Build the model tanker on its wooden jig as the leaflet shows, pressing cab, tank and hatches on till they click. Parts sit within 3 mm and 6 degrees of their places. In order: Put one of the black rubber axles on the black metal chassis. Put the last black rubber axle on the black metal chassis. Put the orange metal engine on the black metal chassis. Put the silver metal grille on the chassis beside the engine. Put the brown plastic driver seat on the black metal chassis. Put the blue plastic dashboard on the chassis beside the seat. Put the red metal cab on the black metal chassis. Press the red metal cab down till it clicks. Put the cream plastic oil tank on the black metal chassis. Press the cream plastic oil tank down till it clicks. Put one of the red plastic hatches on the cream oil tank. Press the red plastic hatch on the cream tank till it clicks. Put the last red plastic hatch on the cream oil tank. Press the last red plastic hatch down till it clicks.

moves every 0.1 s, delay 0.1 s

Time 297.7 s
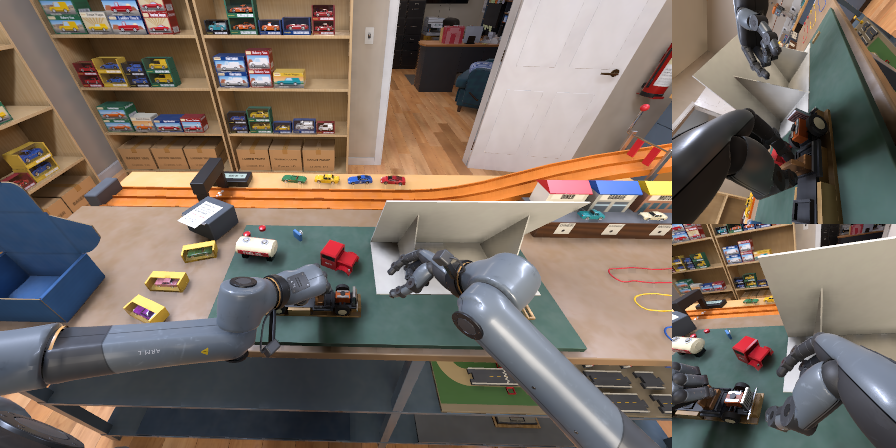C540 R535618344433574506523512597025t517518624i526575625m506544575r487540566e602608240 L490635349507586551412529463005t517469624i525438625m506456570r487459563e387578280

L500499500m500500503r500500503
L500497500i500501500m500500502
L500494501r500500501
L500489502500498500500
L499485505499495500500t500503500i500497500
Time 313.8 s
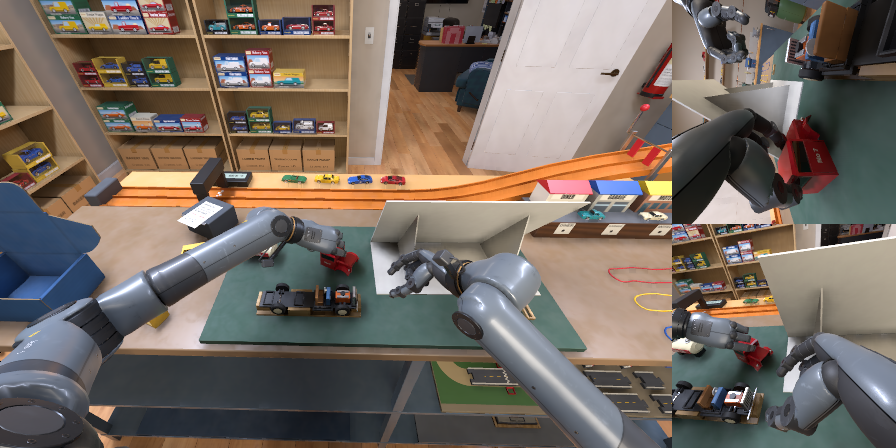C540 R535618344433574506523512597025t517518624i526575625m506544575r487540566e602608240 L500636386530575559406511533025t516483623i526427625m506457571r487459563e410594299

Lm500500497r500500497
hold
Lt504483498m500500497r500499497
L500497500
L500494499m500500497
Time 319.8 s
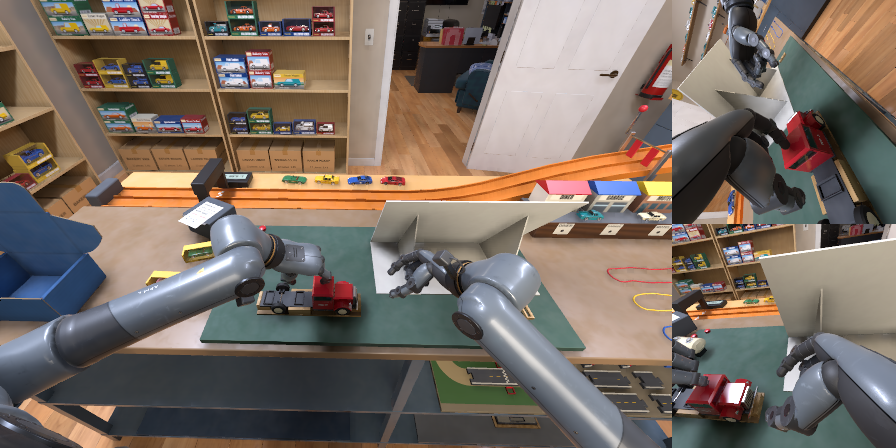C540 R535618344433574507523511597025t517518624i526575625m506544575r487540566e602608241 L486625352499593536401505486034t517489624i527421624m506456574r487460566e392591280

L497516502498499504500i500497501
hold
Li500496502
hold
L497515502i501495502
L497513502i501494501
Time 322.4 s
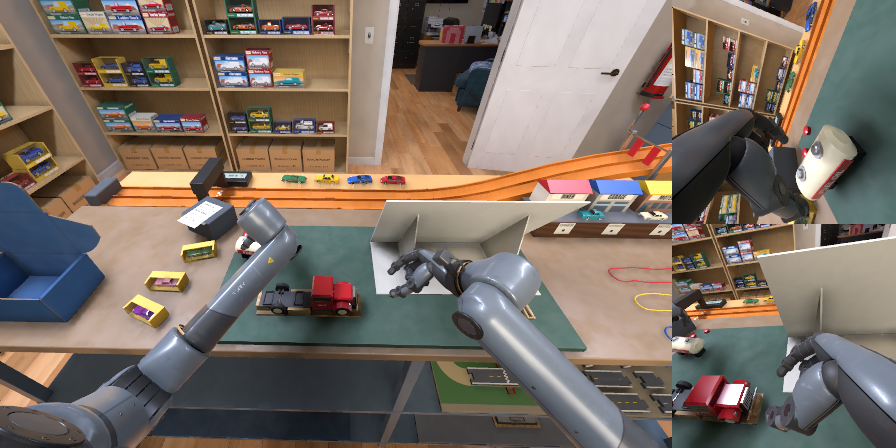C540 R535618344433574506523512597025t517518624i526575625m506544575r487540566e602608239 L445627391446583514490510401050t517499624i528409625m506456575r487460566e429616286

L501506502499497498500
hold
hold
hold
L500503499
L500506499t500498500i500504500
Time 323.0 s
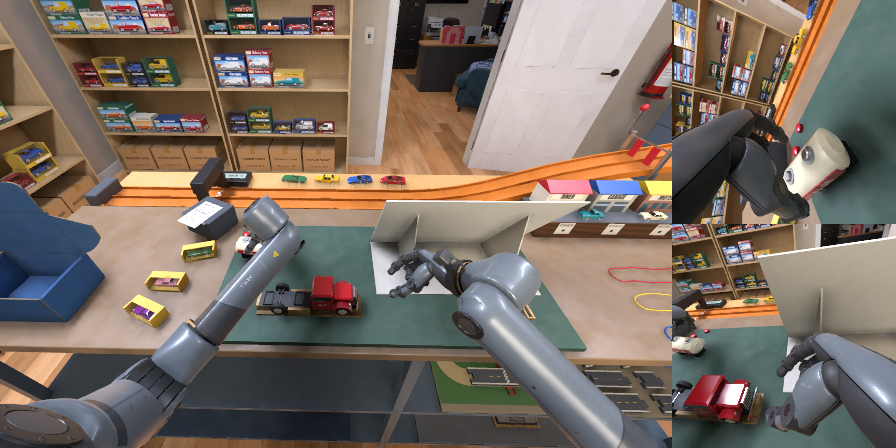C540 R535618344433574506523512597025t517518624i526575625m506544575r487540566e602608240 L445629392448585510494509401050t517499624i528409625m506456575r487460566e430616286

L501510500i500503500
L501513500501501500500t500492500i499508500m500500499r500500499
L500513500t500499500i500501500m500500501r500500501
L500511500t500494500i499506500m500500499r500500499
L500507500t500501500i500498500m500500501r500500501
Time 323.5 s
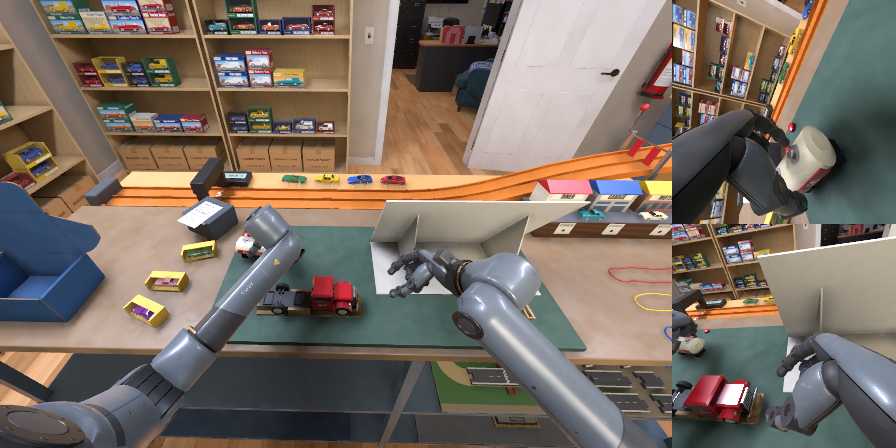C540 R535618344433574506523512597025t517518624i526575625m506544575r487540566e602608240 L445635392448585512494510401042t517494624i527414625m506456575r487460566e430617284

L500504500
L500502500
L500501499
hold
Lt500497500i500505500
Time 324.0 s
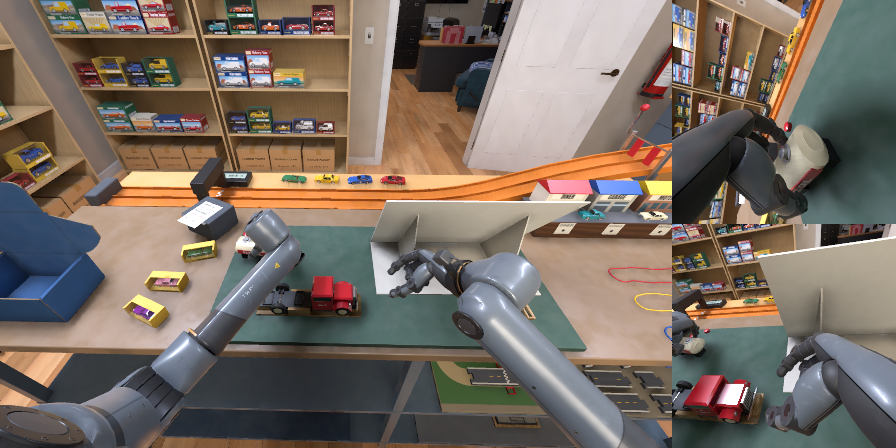C540 R535618344433574506523512597025t517518624i526575625m506544575r487540566e602608240 L445637392448585512494510401043t517495624i527413625m506456575r487460567e430617284

hold
Lt500497500i500505500
Lt500498500i500505500
Lt500498500i500505500
Lt500498500i500505500
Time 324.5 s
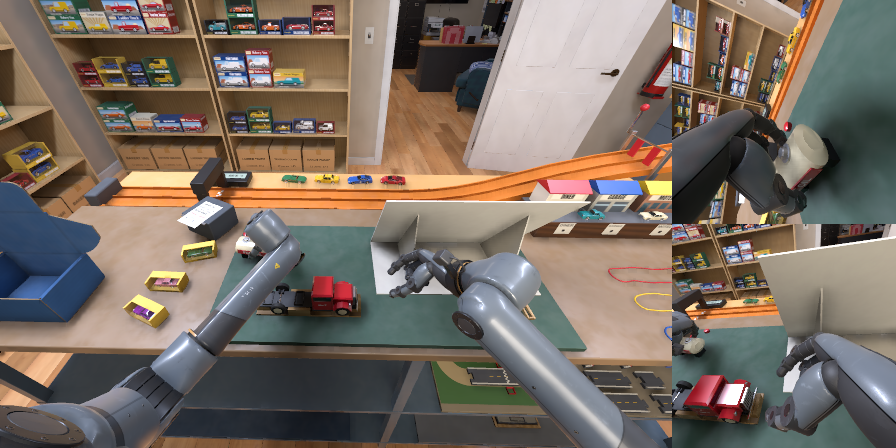C540 R535618344433574506523512597025t517518624i526575625m506544575r487540566e602608240 L445637392448585512494510401037t517491624i527420625m506456575r487460567e430617284

Lt500501500i500501500
Lt500495500i499506500m500500498r500500499
Lt501488499i499511498m500500497r500500497
L500500500t501484499i499515498m500500497
Lm500500497r500500497
Lt502483498i499516497m500500497r500500497
Lm500500497r500500497
Lm500500497r500500497
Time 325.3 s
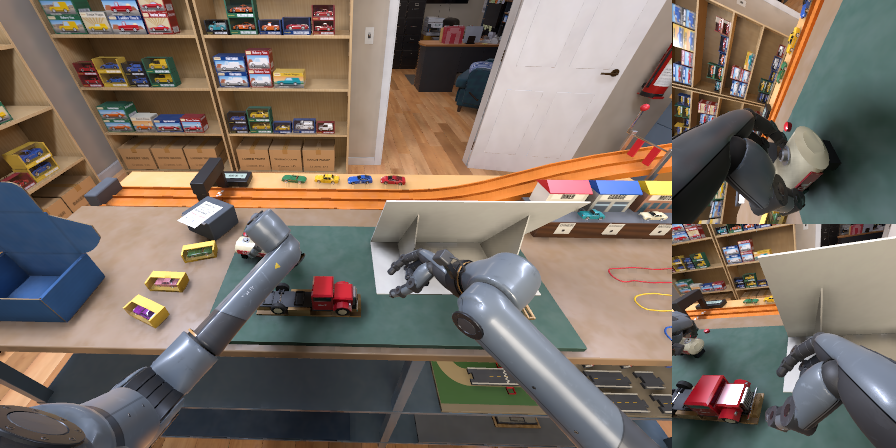C540 R535618344433574506523512597025t517518624i526575625m506544575r487540566e602608240 L445637392448585512494510401034t516490623i526423625m506456570r487460562e430617284

Lm500500497r500500497
hold
L500499500m500500497r500499498
L500498500
L500497500
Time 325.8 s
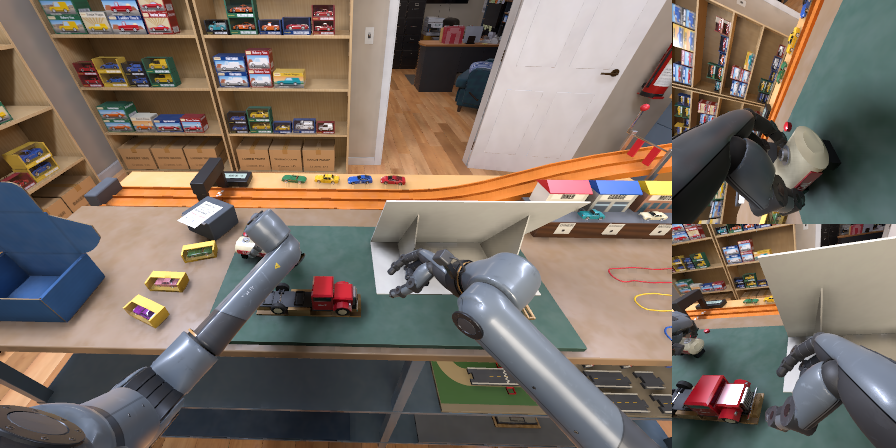C540 R535618344433574506523512597025t517518624i526575625m506544575r487540566e602608240 L445637392448585512494510401034t516490623i526423625m506456566r487459558e430617284

L500496500m500499498r500499499
L500495500
L500494499
L501493499
L502491497
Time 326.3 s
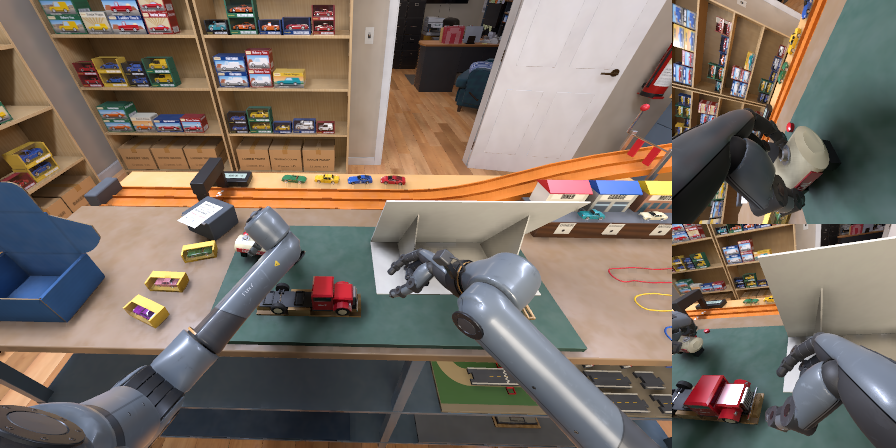C540 R535618344433574506523512597025t517518624i526575625m506544575r487540566e602608240 L445635392448585512494510401034t516490623i526423625m506455563r487458557e430617285

L503488495500499500500
L507484489500498500500
L511479482500498500500
L517477473500497500500
L522476465500496500500
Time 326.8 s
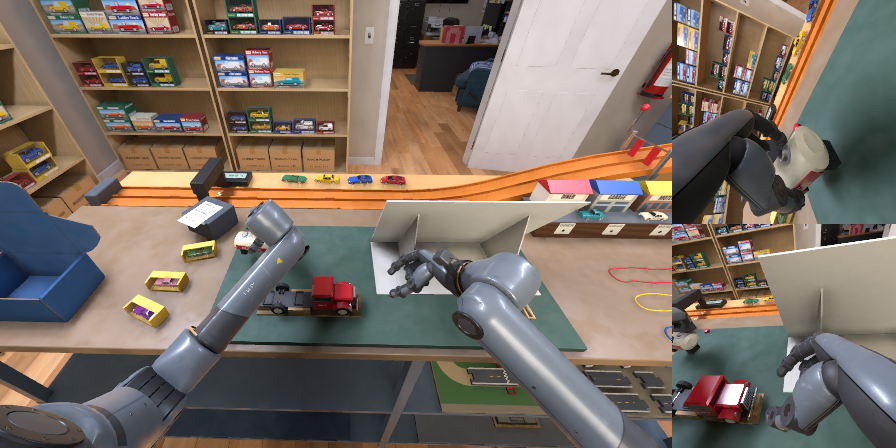C540 R535618344433574506522512597025t517518624i526575625m506544575r487540566e602608239 L449626386448585511496510401034t516490623i526423625m506455563r487458557e432618283

L526480458500495501500
L529487454500494501500e511507488
L530496453500494500500e511508485
L528505455500495500500e511509482
L524512462499496500500e509509482
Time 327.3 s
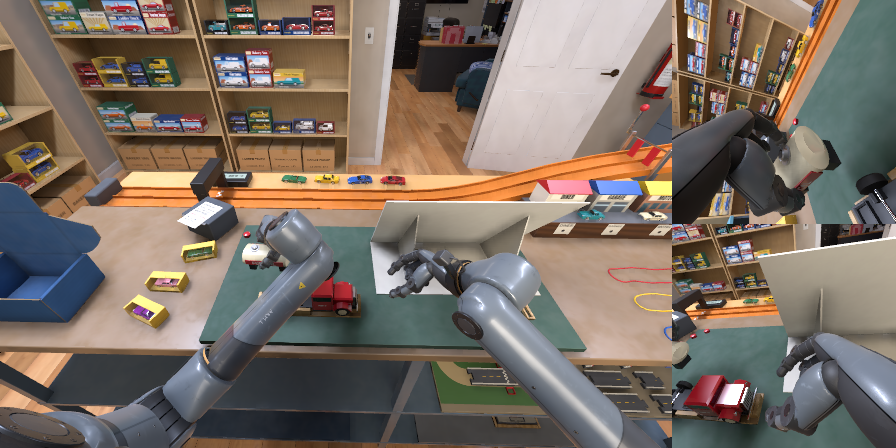C540 R535618344433574506522512597025t517518624i526575625m506544575r487540566e602608240 L464620362447585507505511401034t516490623i526423625m506455563r487458557e437623275

L518515471499496500500t504483499r500499499e509507482
L512515481e511507482
L506511490e511506485
L502506496e507503491
hold
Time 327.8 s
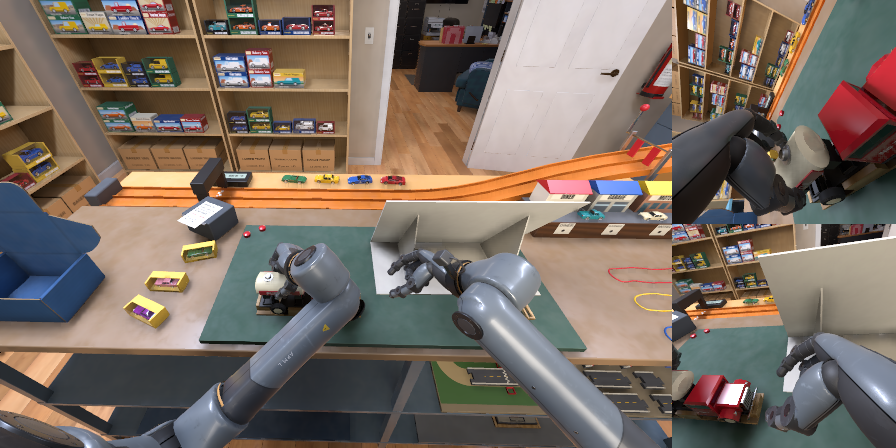C540 R535618344433574506522512597025t517518624i526575625m506544575r487540566e602608240 L470626351447585504509511401035t517490624i526423625m506455563r486457556e442626267

hold
hold
L501500500
L500501500
L500502501499501500500
L499503501
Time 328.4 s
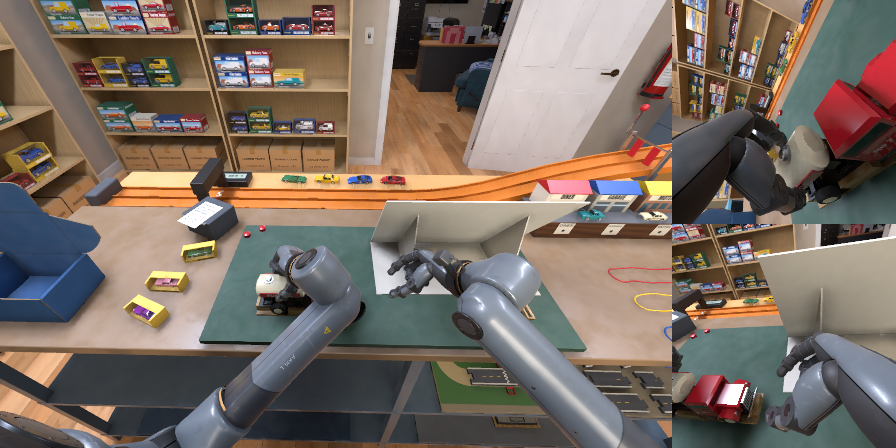C540 R535618344433574506523512597025t517518624i526575625m506544575r487540566e602608240 L470627351447585504509510401035t517490624i526423625m506455563r486457556e442626267

L500504500
L500505499t501483499
L500504499
L500504500
L500504500
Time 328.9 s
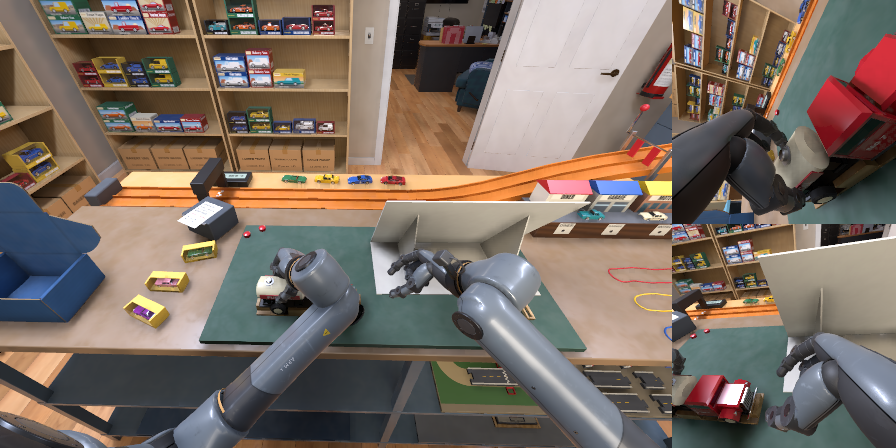C540 R535618344433574506523512597025t517518624i526575625m506544575r487540566e602608240 L470630351447585504509509401034t516490624i526423625m506455563r486457556e441626266

hold
L500501500
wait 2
Lt501491500i499508499
Lt501500500i500501500
Lt500501500i500499500
Lt500501500i500498500
Lt500502500i500498500
Lt500502500i500498500
Lt501505500i501492500m500501504r500501504
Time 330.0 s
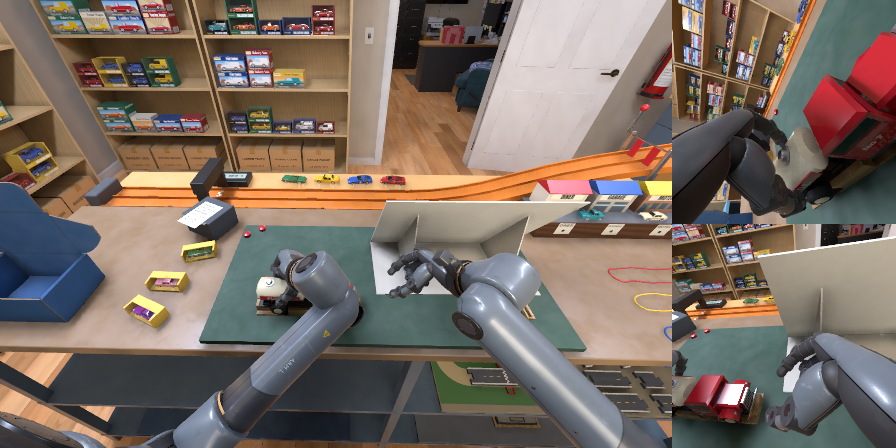C540 R535618344433574506523512597025t517518624i526575625m506544575r487540566e602608240 L470631351447585504508509401039t516493624i527420625m506455563r486457556e441626266

Lt501503500i501493500m500502507r500503506
Lt501500500m500502507r500502507
Lm500500506r500501505
L500497500m500499505r500500504
L500493500
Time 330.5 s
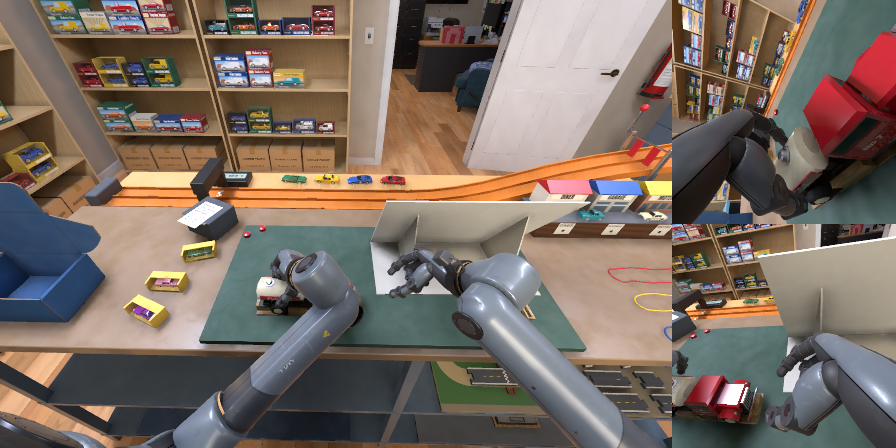C540 R535618344433574506523512597025t517518624i526575625m506544575r487540566e602608240 L470630351447585504508509401043t517495624i527413625m506457572r487460564e441626266

L500487498500500499500
L500481495500500497500r500500501
L499480487500500493500
L497485478500500488500
L496493475499500487500
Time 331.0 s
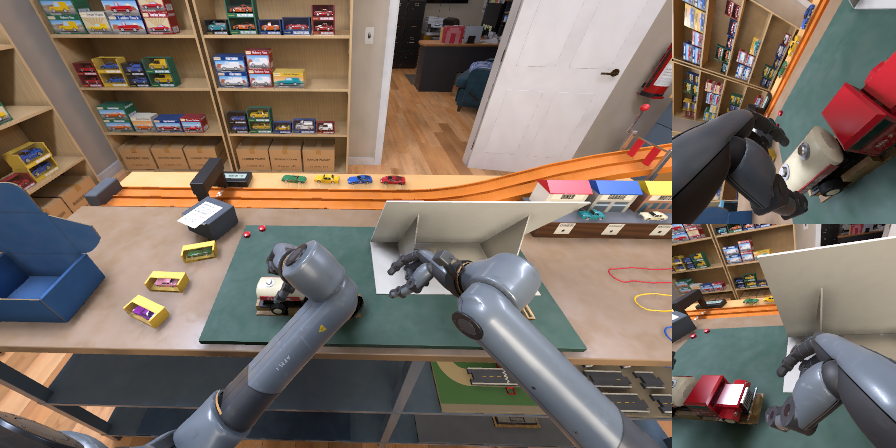C540 R535619344433574506522512597025t517518624i526575625m506544575r487540566e602608239 L470622345456590504509509401043t517495624i527413625m506456574r487460567e442627263

L497500480499500490500
L498505489499499494500
L499509497498499498500
L499511500496500500500
L499512501495500500500
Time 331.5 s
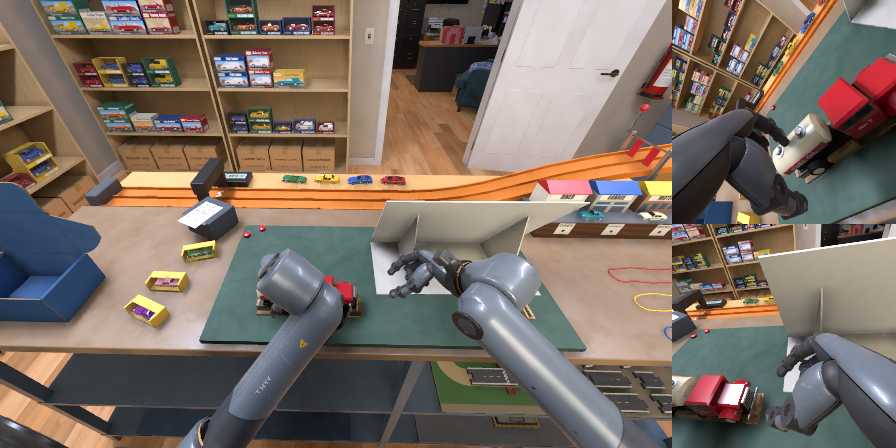C540 R535618344433574507523512597025t517518624i526575625m506544575r487540566e602608240 L469624340466594502511506401044t517495624i527413625m506456574r487460567e442628257

L498515501494500500500
L498516502494500501500
L498516502i500502501
L498516502493501501500i500502501
L498516502493501501500
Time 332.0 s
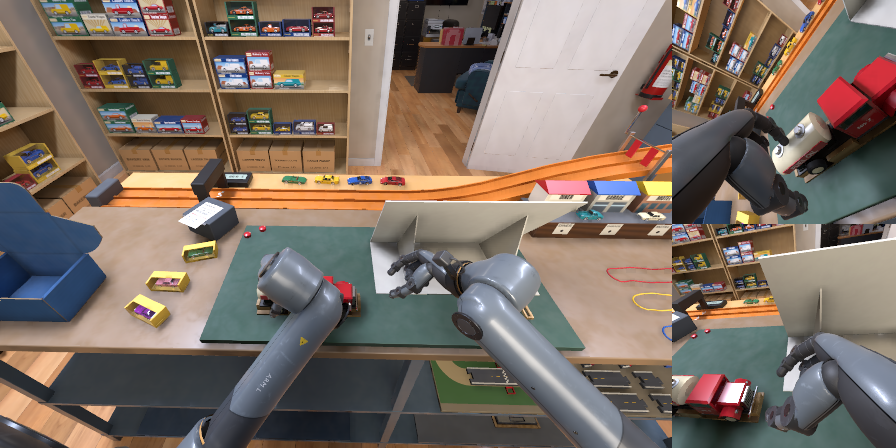C540 R535618344433574507523511597025t517518624i526575625m506544575r487540566e602608241 L469624341466594501510505401044t517495624i527412624m506456574r487460567e442628258

Li500502501
hold
L498514501
L498511501
L498506501
L498498502
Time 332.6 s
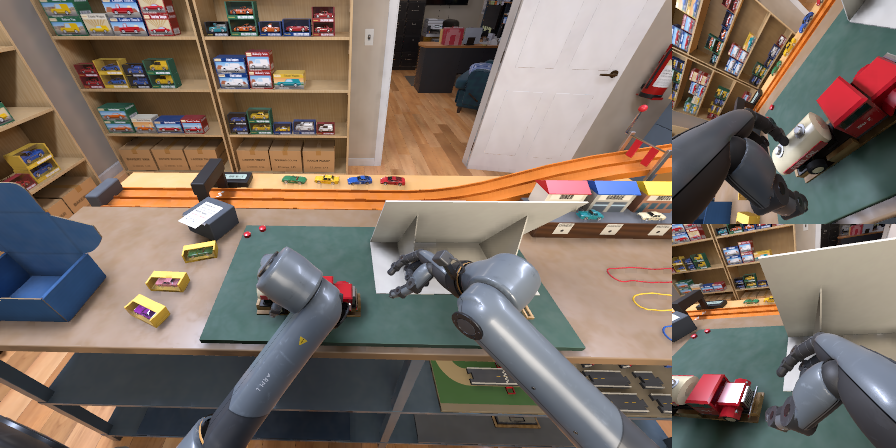C540 R535618344433574507523512597025t517518624i526575625m506544575r487540566e602608240 L469624341466594501510504401044t517495624i527413625m506456574r487460567e443628258

L498493501
L499491501
L500492499i500499500
L500496499
hold
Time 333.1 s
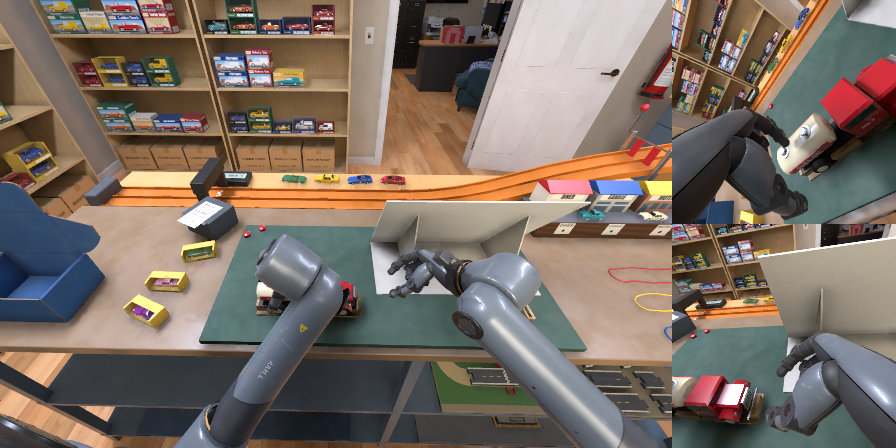C540 R535618344433574507523512597025t517518624i526575625m506544575r487540566e602608240 L469620340465594496510500400043t517495624i527414625m506456574r487460567e445627261

hold
hold
Li500499500
Lt500504500i501494500
Lt500511500i501488500
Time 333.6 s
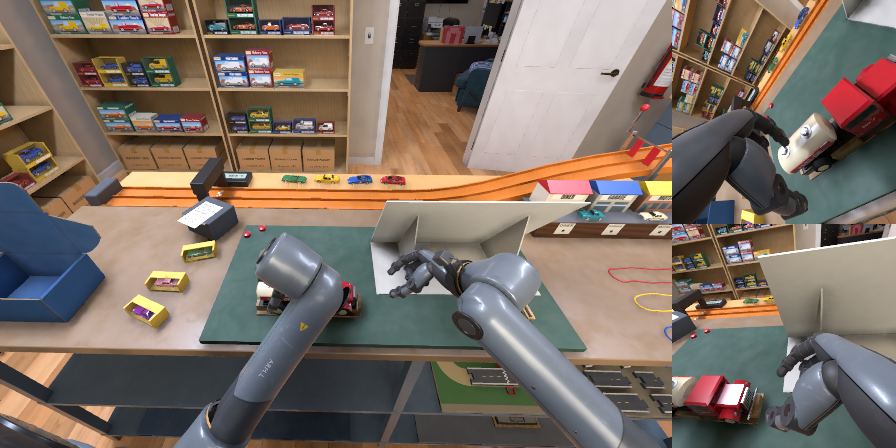C540 R535618344433574506523512597025t517518624i526575625m506544575r487540566e602608240 L469620340465594496510499401044t517495624i527413625m506456574r487460567e445627261

Lt500515499i502485499
Lt500513498i501488498
hold
hold
hold
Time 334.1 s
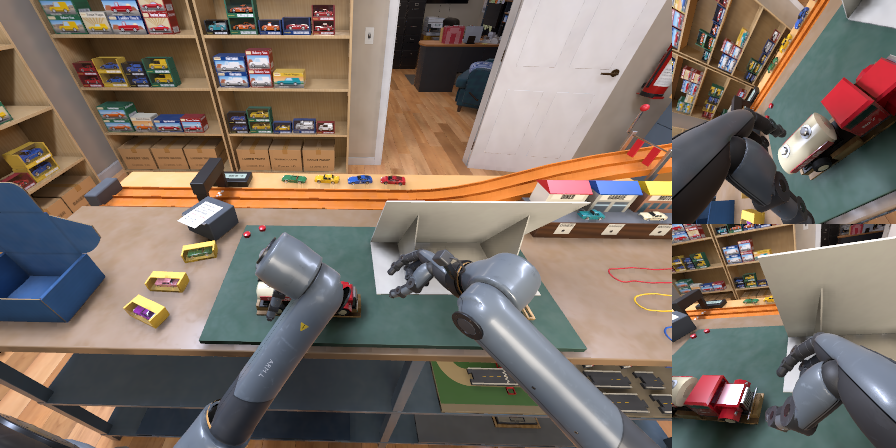C540 R535618344433574506523512597025t517518624i526575625m506544575r487540566e602608240 L469620340465594496510499400070t517512622i529395624m506456574r487460567e445627261

hold
L498498504500502500500t500495501i499505501
L495496510500504501500t500490501i499511501e493499508
L491494519501509501500t500489501i499512501
L486494528502515502500t500489498i499512496
L480496538502520503500t500488492i499512490
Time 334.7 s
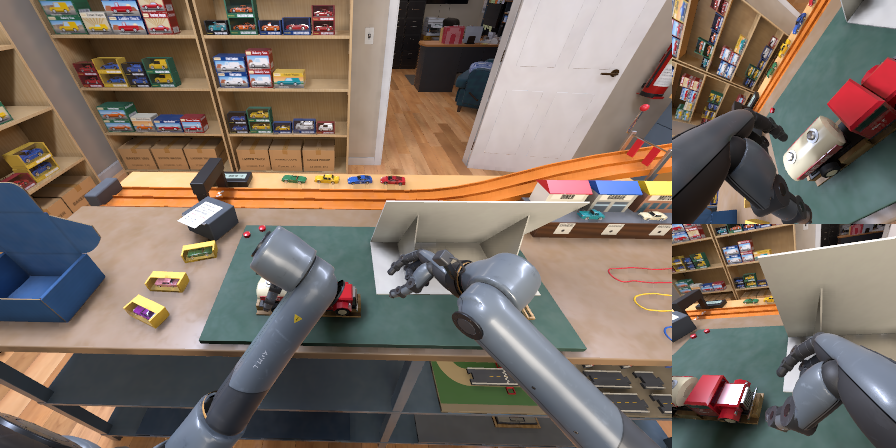C540 R535618344433574506523512597025t517518624i526575625m506544575r487540566e602608240 L466618346464593500500500400053t517501623i528407625m506456574r487460567e441626265

L476499545503523503500t500486485i499512485
L474504549504525502500t500489487i499511489
L473508549504525502500t500492494i500504496
L473510548505525501500t500499501i500502499r500500499
L474513548506525501500t500500499i500502499r500501500
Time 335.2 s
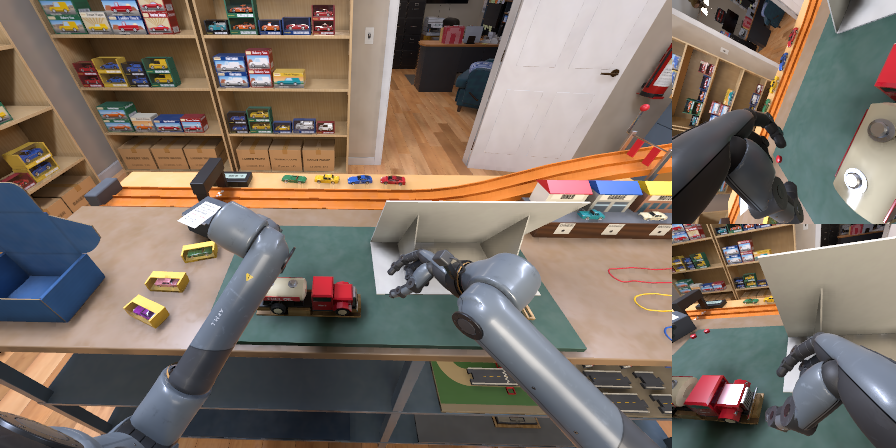C540 R535618344433574507523512597025t517518624i526575625m506544575r487540566e602608240 L453620372463591521458504410027t517483609i527424610m506456575r487460567e427621272

L473515548506525500500t500499498r500500501
L473518548505525500500i500502499r500500501
L474521547505525499500t500497499
L474523545505524498500t500497499i500503499r500500499
L476524541505522498500t500499500i500501500
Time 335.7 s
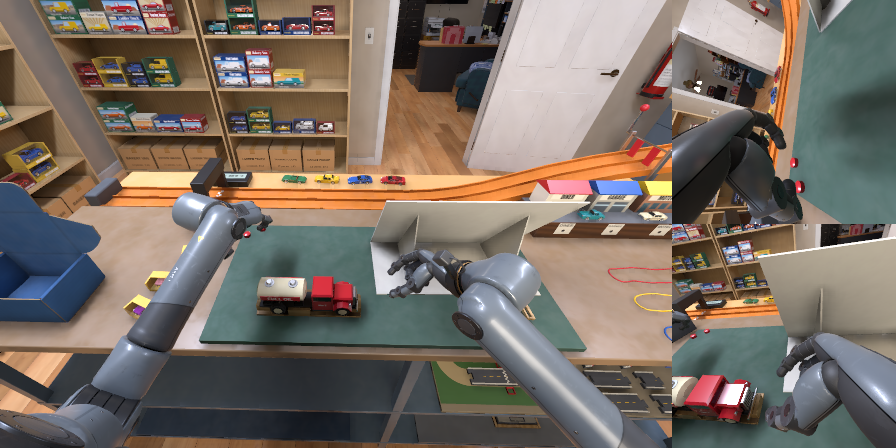C540 R535618344433574507523512597025t517518624i526575625m506544575r487540566e602608240 L440629398478588543422510439024t517481608i526427609m506456575r487460567e415611282

L478524537505519498500t500498500i500503500
L483522529504515498500t500501500i500499500
L488518521503511499500t500501500i500499500r500500501
L494512512501506499500t500501500
L497507505501503500500
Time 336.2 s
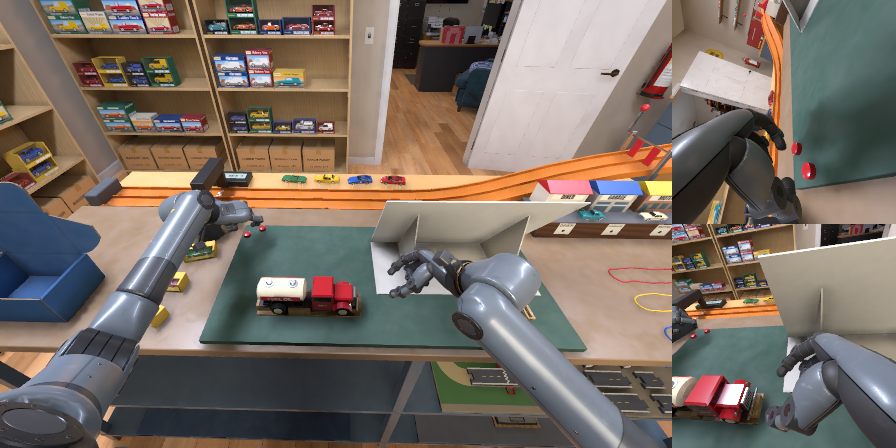C540 R535618344433574506523512597025t517518624i526575625m506544575r487540566e602608239 L431640415494585553408516464022t517481608i526427609m506456575r487460567e416602296

hold
L500501500500500500500
L500500500
hold
L500501500
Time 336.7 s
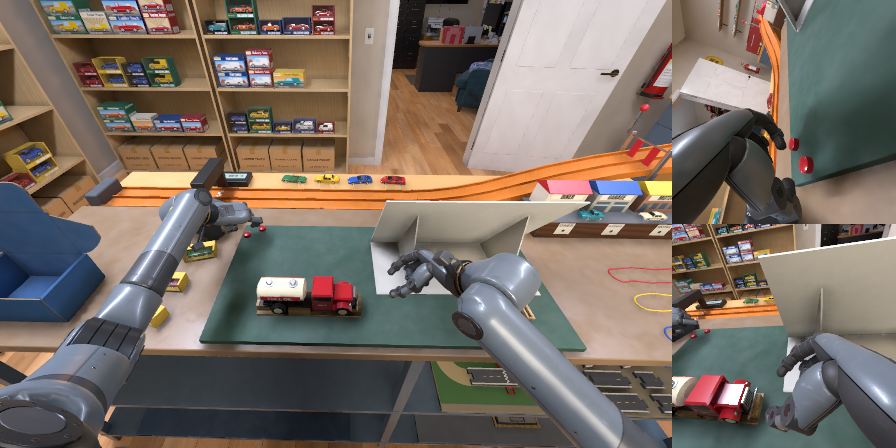C540 R535618344433574506523512597025t517518624i526575625m506544575r487540566e602608240 L431641416495585553408516465023t517481608i526427609m506456575r487460567e416602297

L501503500
L501506500t500497500i500502500
L501510501500501500500t500498500r500500499
L501513501t500496499i500503499m500500497r500500497
L501513500t500501500i500500501m500500501r500500499
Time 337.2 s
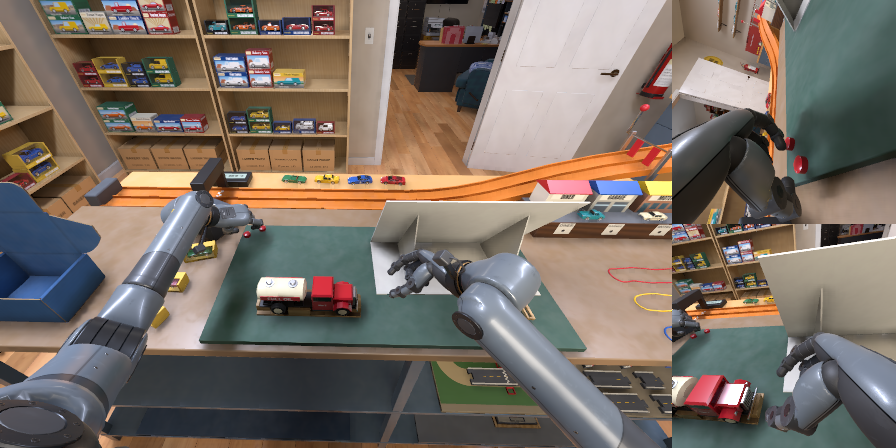C540 R535618344433574506523512597025t517518624i526575625m506544575r487540566e602608240 L431644416495585553407516466020t517479608i526429609m506456574r487460567e417602297

L501511499t500499500i500502500m500501500
L501507500i500500501m500500502r500500502
L500504500i500502500m500500501r500500501
L500503500i500499500
hold
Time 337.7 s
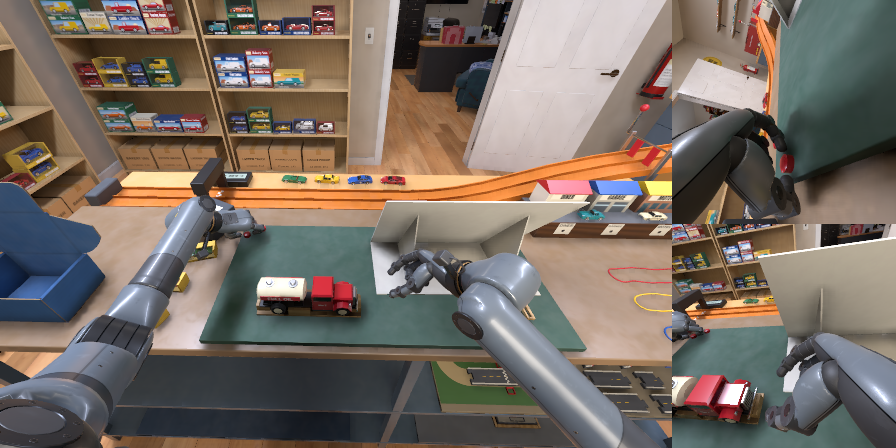C540 R535618344433574507523512597025t517518624i526575625m506544575r487540566e602608240 L431648417495585553407516466018t517478607i526430609m506456575r487460567e418602298

Li500499500
Lt501498501i500503500
Lt501496501i500505500
Li500505500
Li500505500
Lt501497500i500505500
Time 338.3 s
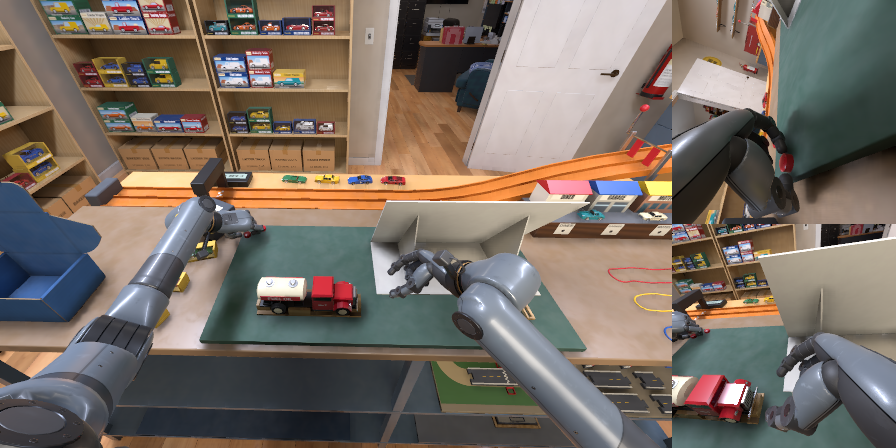C540 R535618344433574507523512597025t517518624i526575625m506544575r487540566e602608240 L431648417495585553407516466013t517475607i526435609m506456575r487460567e418602298

Li499505500
Lt500497500i499505500
Lt501500500i500501499
Lt501498499i500502498m500500498r500500498
Lt501497499i500502498m500500497r500500497
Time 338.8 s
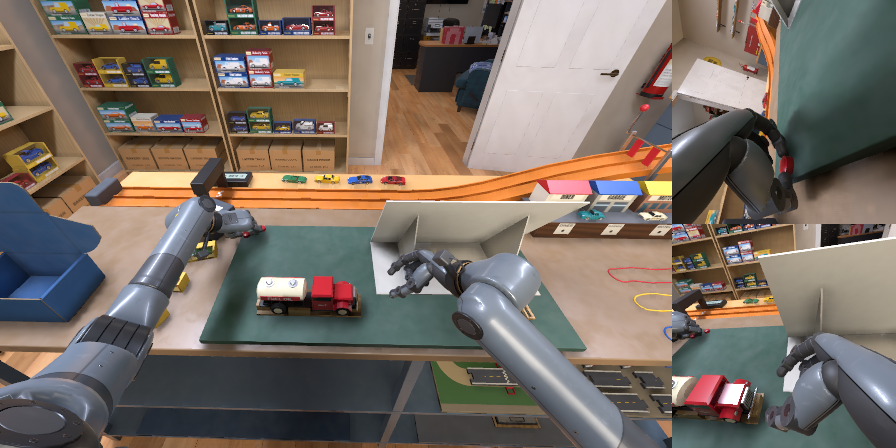C540 R535618344433574507523512597025t517518624i526575625m506544575r487540566e602608240 L431648417495585553407516466009t517473607i525439609m506456575r487460567e418602298

Li500504499m500500497r500500497
Lt501497500m500500497r500500497
Lm500500497r500500497
Lt501498499m500500497r500500497
Lm500500497r500500497
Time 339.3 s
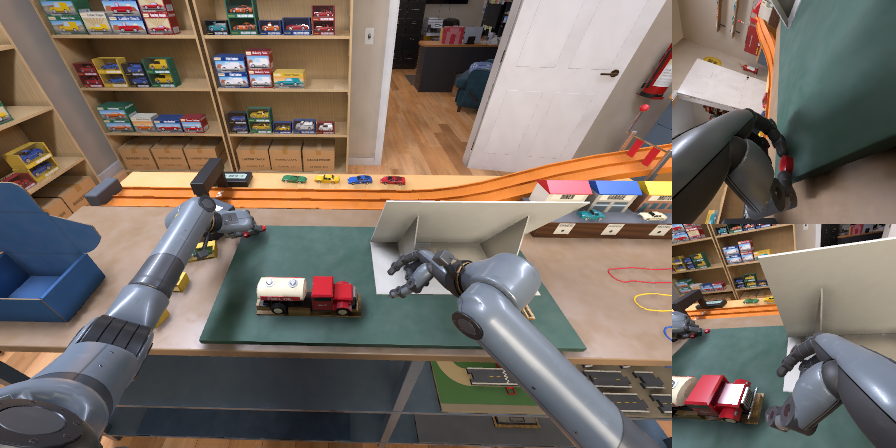C540 R535618344433574507523512597025t517518624i526575625m506544575r487540566e602608240 L431648417495585553407516466008t516472608i525439609m506456570r487460561e418602298

hold
L501500500m500500497r500499498
L502496498
L504488493500501500500r500498499
L506479485500502500500t501500500i500503499r500499501
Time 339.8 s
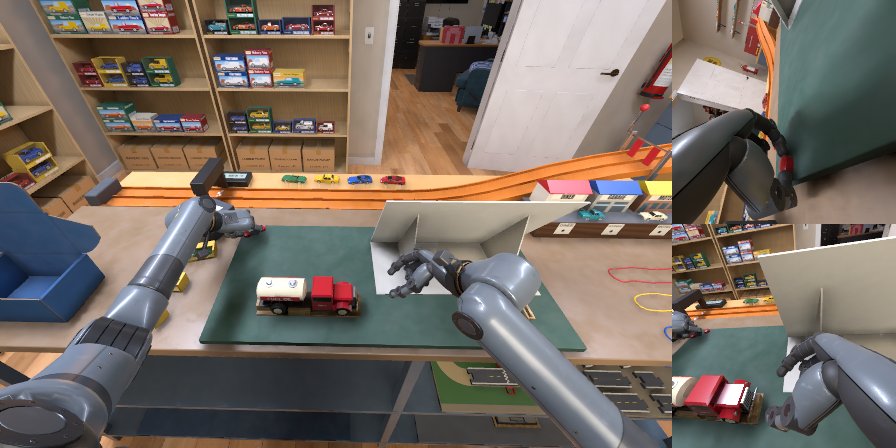C540 R535619344433574506523512597025t517518624i526575625m506544575r487540566e602608239 L432646415495585553407516467007t517472607i525439609m506456566r487458558e417603296

L512472474500504500500m500500501r500500502
L517468464499506500500m500500502
L521469457499507500500t500499499
L525472453499507500500i500503498r500500501e486510467
L526476450499508500500t500498499e489509467
